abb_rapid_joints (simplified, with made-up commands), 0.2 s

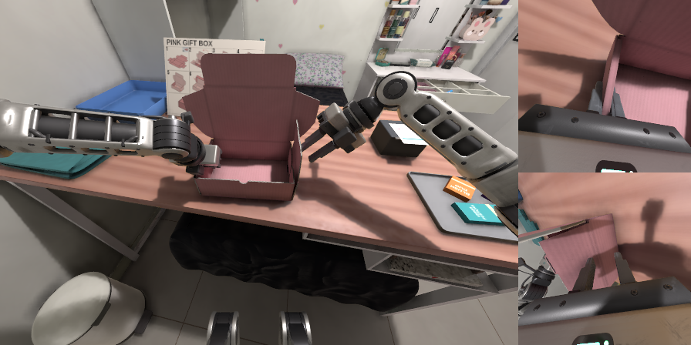R joints 59 45 -48 97 97 -81 48, 475 -129 94, 5 64 -77, -6 -76 -64, 36. L joints 98 43 -112 116 53 -63 81, 499 148 29, 56 -4 -83, -8 -100 0, 9. Torso joints 360. Base. Head 0 46. Camera 120 0 384, 70 0 -72, 0 -100 0
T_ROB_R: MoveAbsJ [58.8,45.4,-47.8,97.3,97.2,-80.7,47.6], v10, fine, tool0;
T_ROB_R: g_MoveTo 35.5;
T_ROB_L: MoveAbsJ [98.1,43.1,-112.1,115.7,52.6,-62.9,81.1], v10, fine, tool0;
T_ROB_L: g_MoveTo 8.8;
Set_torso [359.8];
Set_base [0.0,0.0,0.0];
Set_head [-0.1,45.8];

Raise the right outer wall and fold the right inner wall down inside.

T_ROB_R: MoveAbsJ [60.2,43.8,-49.4,98.6,93.9,-80.4,51.1], v60, fine, tool0;
T_ROB_R: g_MoveTo 42.5;
T_ROB_L: MoveAbsJ [97.5,42.9,-112.5,115.3,52.1,-62.6,81.1], v20, fine, tool0;
T_ROB_L: g_MoveTo 0.1;
Set_base [0.1,0.0,0.0];
